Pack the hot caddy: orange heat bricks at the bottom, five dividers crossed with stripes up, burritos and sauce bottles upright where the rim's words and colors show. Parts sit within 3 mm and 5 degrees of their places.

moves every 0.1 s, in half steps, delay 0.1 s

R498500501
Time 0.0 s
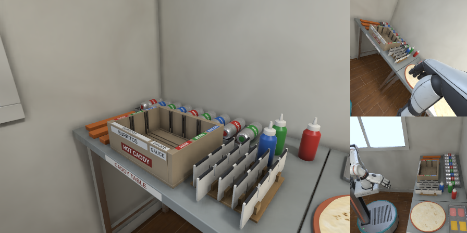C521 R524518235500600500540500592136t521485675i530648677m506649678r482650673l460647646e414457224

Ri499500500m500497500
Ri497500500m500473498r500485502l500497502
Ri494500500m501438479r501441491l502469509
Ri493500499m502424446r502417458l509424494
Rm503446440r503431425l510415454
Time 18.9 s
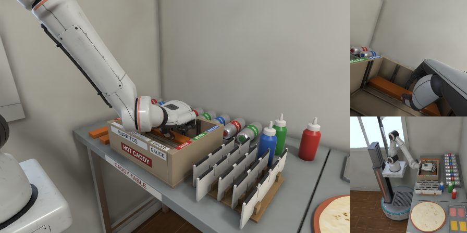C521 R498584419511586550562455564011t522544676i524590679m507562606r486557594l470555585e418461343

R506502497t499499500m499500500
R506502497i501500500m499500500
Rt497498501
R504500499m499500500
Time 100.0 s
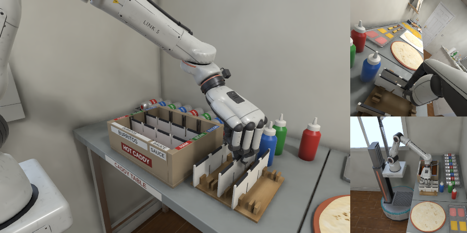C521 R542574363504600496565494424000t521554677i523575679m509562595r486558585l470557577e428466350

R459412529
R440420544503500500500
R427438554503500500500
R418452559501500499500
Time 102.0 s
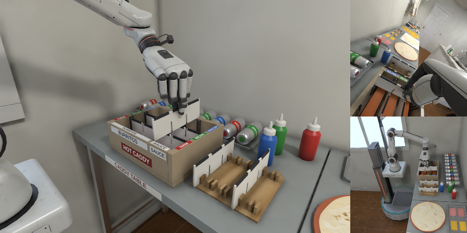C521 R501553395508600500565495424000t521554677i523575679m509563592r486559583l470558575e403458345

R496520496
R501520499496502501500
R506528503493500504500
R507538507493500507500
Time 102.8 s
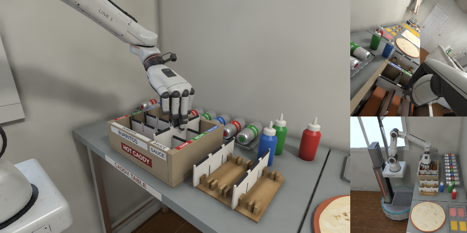C521 R501568395504600496564494424000t521554677i523575679m509563592r486559583l470558575e409460352

R499520499t500502500i500498500r500500499
R499508499t500499500i500501500r500500501
Rt500498500r500500501
Ri500502500
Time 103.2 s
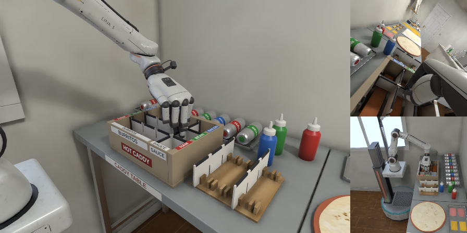C521 R501573395505600496564494424000t521553677i523575679m509563592r486559583l470558575e411461354

R499500499t500498500i499505501
Rt500495499i498511500m500500502r500500501l500499502
Rt501494499i498516500m500499507r500498504l501497504
Rt500497500i498514500m500499509r500497505l501497504
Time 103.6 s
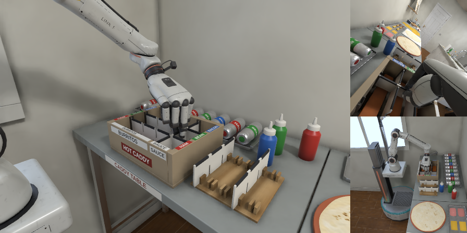C521 R501573395505600496564494424000t521550677i523578680m509563593r486559584l469558576e411461354

Rt500501500i500502499m500499507r500497505l501498504
R500492497m500499505r500500503
R500468497t500502500i501495499m500500503r500500503l500500503
R506442492m500501503
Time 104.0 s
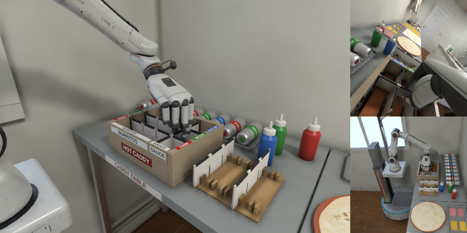C521 R501573395505600496564494424004t521548676i522586678m509561603r487556590l470555581e410461354

R527430474r499500503l500500502
R553440454i500499500r499501502l500501502
R573464440
R580490433500498500500
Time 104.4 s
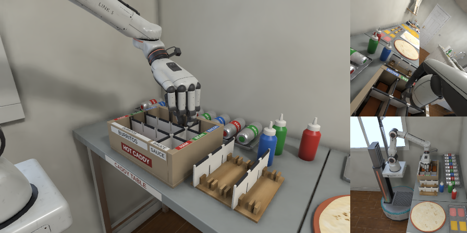C521 R507560390505600496564494424003t521549677i523584678m509562605r486556593l470555584e408459349

R583510431
R580520431
R580528433499500499500
R582532432
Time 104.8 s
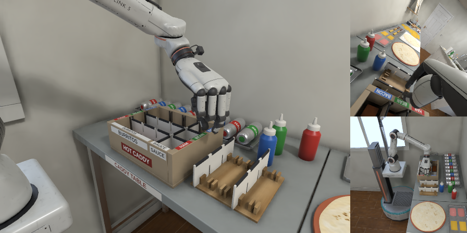C521 R525561376503600497565495424003t521549677i523584678m509562605r486557593l469556584e415461349

R580536433
R575536436500500497500
R562532446
R547526460
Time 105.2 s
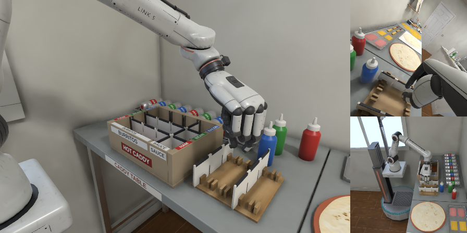C521 R542568361502600497565496425003t521549677i523584678m509562605r486557593l469556584e426465349

R524514479
hold
hold
R499498501499498499500
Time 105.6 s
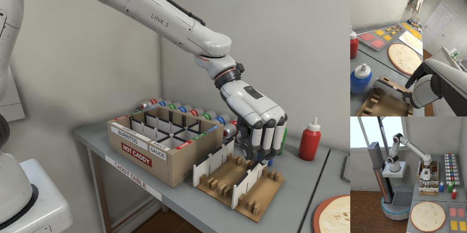C521 R549571356503600497565496424003t521549677i523584678m509562605r486557593l469556584e431467349

hold
R497500500
R497504500
R497516500501502499500
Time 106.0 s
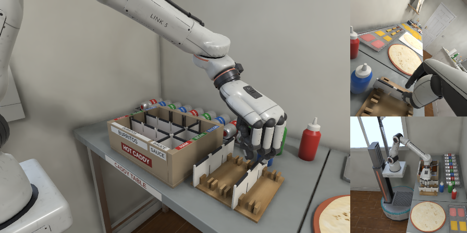C521 R549571356503600496566495425003t521549677i523584678m509562605r486557593l469556584e431467349

R497528500
R497534500
R497528500t500503500i500497500
R497516500t500505500i500496500
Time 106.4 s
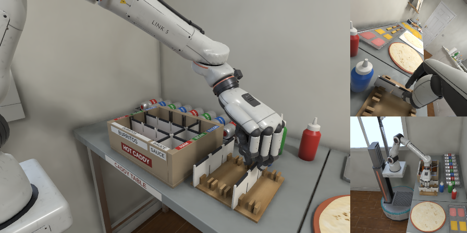C521 R549577356504600497565495424003t521549677i523584678m509562605r486557593l469556584e433468349

Ri500495500
R499500499t500505500i500495500
Rt500504500i501495500
Rt500504500i501495500
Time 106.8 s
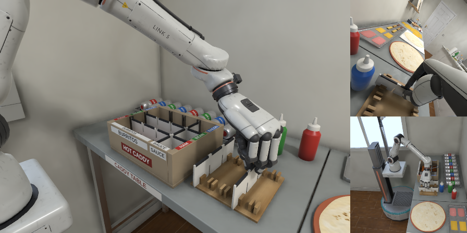C521 R549579356504600497565495424000t521554677i523579678m509562605r486557593l469556584e434468350

Rt500502499i500497499m500500499
Rt501505498i501494498m500500496r500501496l501501497
Rm500499495r500500496l501501496
Rt501508498i501493498m500500495r500500496
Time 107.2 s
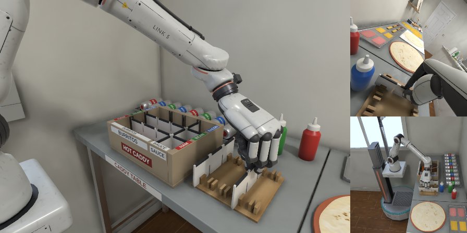C521 R549579356504600497565495424000t521555677i523577679m509562604r486557592l470556584e434468350

Rm500500495r500500496l501501497
R497492500t500507498m500500496r500501496l500501497
R497476500m500500496r500501496l500501497
R497454500m500500496r500501496l500501497
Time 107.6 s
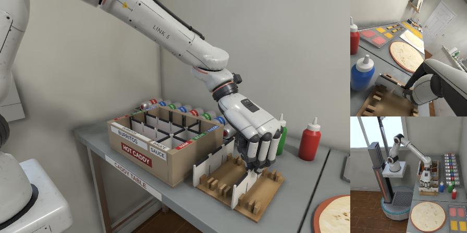C521 R549579356504600497565495424000t521556677i523577679m509562597r486558587l470557579e434468350

R491432506
R481420515
R461424529m500501499r500501499l501500499
R444434543
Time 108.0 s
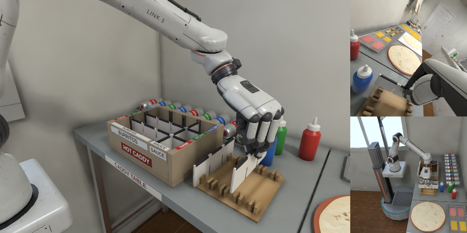C521 R547566358504600497565495424000t521556677i523577679m509562594r486558583l469558576e428465348

R434444553501500499500
R428454558
R424462560503500500500
R423470561
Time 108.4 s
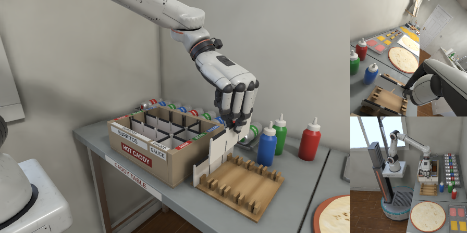C521 R534554368506600497565494424000t521556677i523577679m509563593r486559583l470558575e416461347

R421474562
R421478562501500501500
R420484564504500501500
R420486564
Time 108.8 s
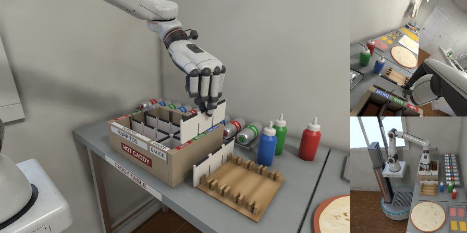C521 R518548382507600498565494424000t521556677i523577679m509563593r486559583l470558575e407459345

R420490564501500501500
R420492564503500500500
R420498564
R427504560
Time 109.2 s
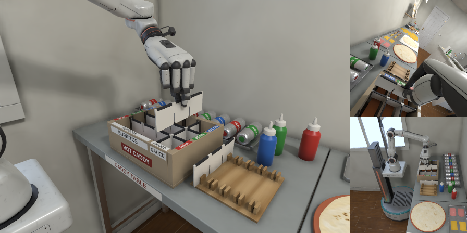C521 R500545396509600500565494424000t521556677i523577679m509563593r486559583l470558575e402458344

R444512546501500501500
R463514531
R481510512503500503500
hold
